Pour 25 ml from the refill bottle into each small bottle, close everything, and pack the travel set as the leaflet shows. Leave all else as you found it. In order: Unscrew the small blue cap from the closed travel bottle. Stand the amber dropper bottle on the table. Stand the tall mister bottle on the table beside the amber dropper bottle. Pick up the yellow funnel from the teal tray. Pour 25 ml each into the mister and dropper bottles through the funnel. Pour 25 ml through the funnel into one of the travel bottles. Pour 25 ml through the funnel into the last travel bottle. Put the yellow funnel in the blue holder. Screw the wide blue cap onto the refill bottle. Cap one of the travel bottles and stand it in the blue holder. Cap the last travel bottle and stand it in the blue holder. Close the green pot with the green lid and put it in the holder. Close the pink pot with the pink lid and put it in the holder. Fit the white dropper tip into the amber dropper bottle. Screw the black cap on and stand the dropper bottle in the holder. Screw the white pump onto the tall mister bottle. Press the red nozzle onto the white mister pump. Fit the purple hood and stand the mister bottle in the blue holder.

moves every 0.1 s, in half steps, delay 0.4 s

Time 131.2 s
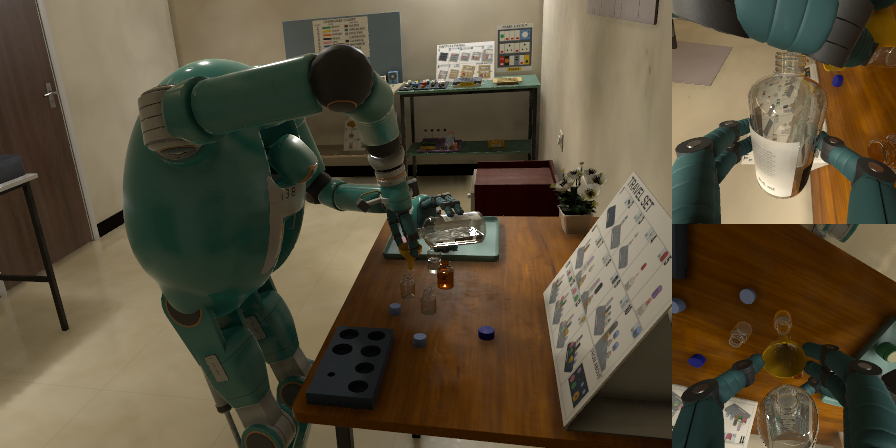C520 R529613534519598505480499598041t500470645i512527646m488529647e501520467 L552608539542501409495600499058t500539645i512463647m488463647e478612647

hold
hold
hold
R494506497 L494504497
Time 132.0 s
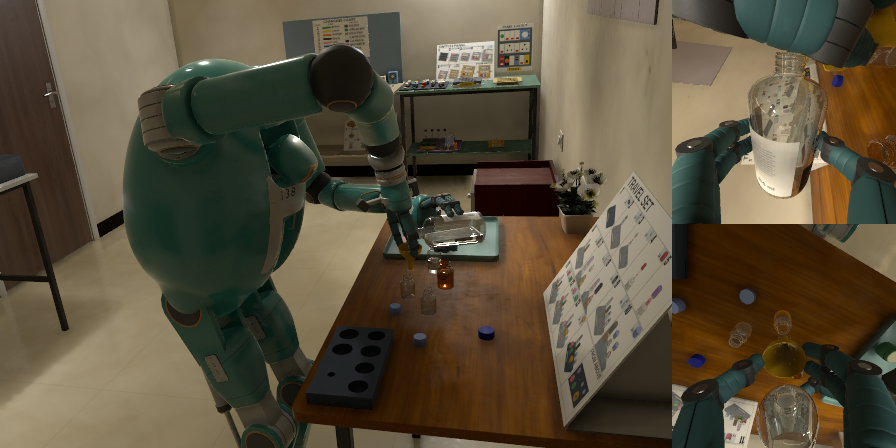C520 R529613534519598505480499598041t500470645i512527646m488529647e501520467 L552608539542501409495600499058t500539645i512463647m488463647e478612647

R500508500 L500508502
R500508500 L500506500
R500508500 L498506500
L500504500
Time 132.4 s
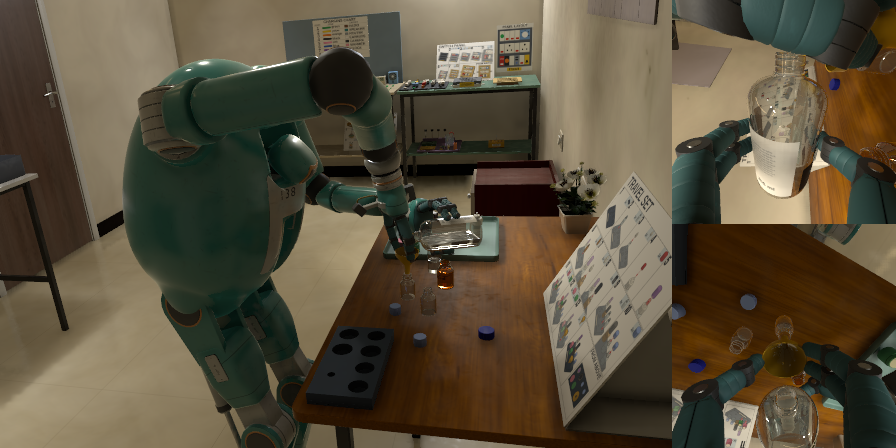C520 R527616533519598505480499598041t500470645i512527646m488529647e500521466 L550610538542501409495600499058t500539645i512463647m488463647e476612647

L500502500
hold
L500500500
hold
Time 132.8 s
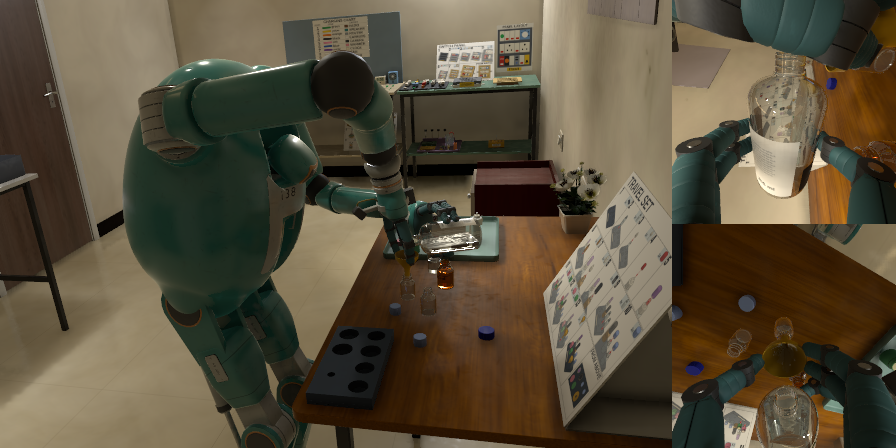C520 R527617533519598505480499598041t500470645i512527646m488529647e501522467 L550611538542501409496600499058t500539645i512463647m488463647e476613647

hold
hold
hold
hold
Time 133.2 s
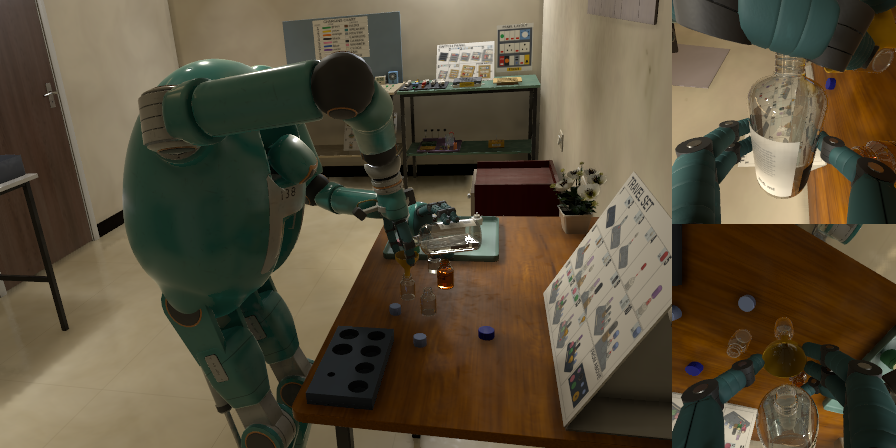C520 R527617533519598505480499598041t500470645i512527646m488529647e501522467 L550612538542501409496600499058t500539645i512463647m488463647e476613647

hold
hold
L498498500501500492500
L494496501504500483500
